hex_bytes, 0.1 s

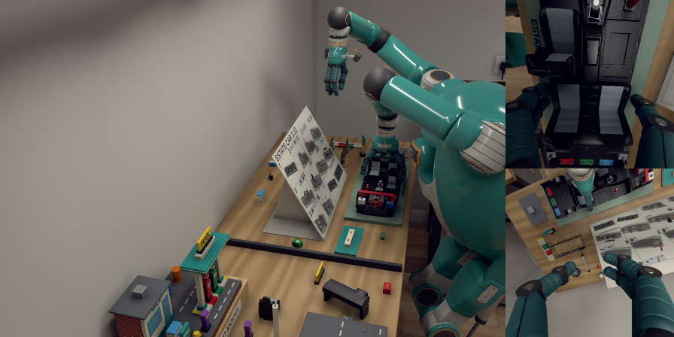R 258 558 1659, 0 100 1, -57 1 -82, 40, tips 0 -29 145, 12 28 147, -12 28 147. L 411 845 1570, 0 100 1, -95 0 33, 121, tips 0 70 146, 12 -68 147, -12 -68 147. Base. Camera 1688, -3 46 89, 100 6 0

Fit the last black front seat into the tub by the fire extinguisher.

800800800800800800AFB8008008008008008008008008008008007C58008008000BB800800800800800800800800800800800800
